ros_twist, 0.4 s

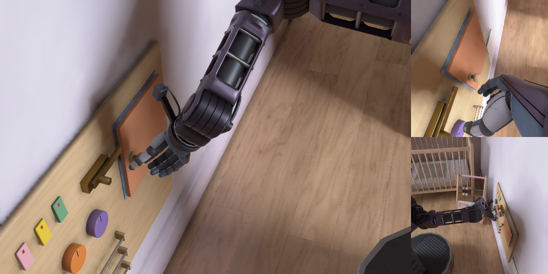R 563 -390 587, 80 -18 -57, -55 -59 -59, 58, tips 13 10 105, 18 78 106, 3 82 106, -10 68 102, -23 69 92. Camera 753 334 1276, -31 -70 -65, -91 42 -2

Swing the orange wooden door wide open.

twist: {linear: {x: -0.072, y: -0.132, z: -0.094}, angular: {x: 0.25, y: -0.05, z: 0.00}}
gripper: {position: 0.046}
thumb: {thumb_x: 0.000, thumb_y: 0.003, thumb_z: 0.000}
index: {index_x: -0.001, index_y: -0.015, index_z: 0.001}
middle: {middle_x: -0.002, middle_y: -0.032, middle_z: 0.001}
ring: {ring_x: 0.000, ring_y: -0.001, ring_z: 0.000}
little: {little_x: 0.002, little_y: 0.002, little_z: 0.000}
